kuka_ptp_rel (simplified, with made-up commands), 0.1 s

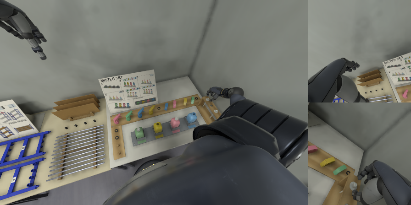R joints -21 31 47 81 55 -53 -31, 314 -655 158, 5 -2 -100, 94 -33 5, 17, tips 15 24 124, 15 70 125, 7 43 74, -10 40 66, -21 39 60. L joints 101 27 -70 89 67 -97 56, 602 96 636, 0 0 -100, -100 0 0, 96, tips 15 12 123, 21 -106 124, 4 -106 125, -13 -107 122, -28 -104 102. Torso joints 930. Base. Head -31 56. Camera 111 -37 830, 48 -29 -83, -52 -85 0

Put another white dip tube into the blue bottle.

R: PTP_REL {A1 0.18, A2 -0.15, A3 -0.19, A4 -0.37, A5 -0.21, A6 0.38, A7 0.00}
R: GRIP(11.8)
R: SET_thumb({thumb_x 0.1, thumb_y 1.1, thumb_z 0.0})
R: SET_index({index_x 0.1, index_y -1.5, index_z 0.0})
